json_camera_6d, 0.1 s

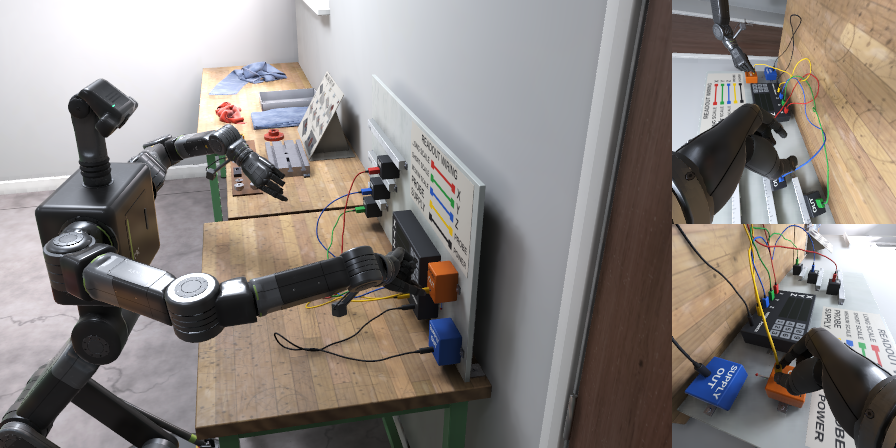R 174 137 1341, 81 45 39, -18 -43 88, 0, tips 14 36 125, 16 56 126, 7 45 62, -10 43 56, -22 42 51. L -155 -83 1790, 70 51 50, -31 -41 85, 20, tips 15 -22 124, 15 -71 125, 7 -44 74, -10 -41 66, -21 -39 60. Base. Camera 908, -3 -90 -44
{"right": {"position": [0.174, 0.137, 1.341], "rotation": [-0.563, 0.782, 0.267, -0.182, -0.433, 0.883], "gripper": 0.000, "thumb": [0.014, 0.036, 0.125], "index": [0.016, 0.056, 0.126], "middle": [0.007, 0.045, 0.062], "ring": [-0.010, 0.043, 0.056], "little": [-0.022, 0.042, 0.051]}, "left": {"position": [-0.155, -0.083, 1.790], "rotation": [-0.645, 0.753, 0.130, -0.313, -0.415, 0.854], "gripper": 0.020, "thumb": [0.015, -0.022, 0.124], "index": [0.015, -0.071, 0.125], "middle": [0.007, -0.044, 0.074], "ring": [-0.010, -0.041, 0.066], "little": [-0.021, -0.039, 0.060]}, "base": [0.000, 0.000, 0.000]}

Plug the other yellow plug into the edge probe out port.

{"right": {"position": [0.179, 0.136, 1.342], "rotation": [-0.560, 0.784, 0.268, -0.181, -0.432, 0.884], "gripper": 0.000, "thumb": [0.019, 0.068, 0.109], "index": [0.022, 0.024, 0.110], "middle": [0.007, 0.044, 0.063], "ring": [-0.010, 0.043, 0.056], "little": [-0.021, 0.042, 0.051]}, "left": {"position": [-0.155, -0.083, 1.790], "rotation": [-0.646, 0.752, 0.129, -0.312, -0.416, 0.854], "gripper": 0.020, "thumb": [0.015, -0.022, 0.124], "index": [0.015, -0.071, 0.125], "middle": [0.007, -0.043, 0.074], "ring": [-0.010, -0.041, 0.066], "little": [-0.022, -0.040, 0.059]}, "base": [0.000, 0.000, 0.001]}
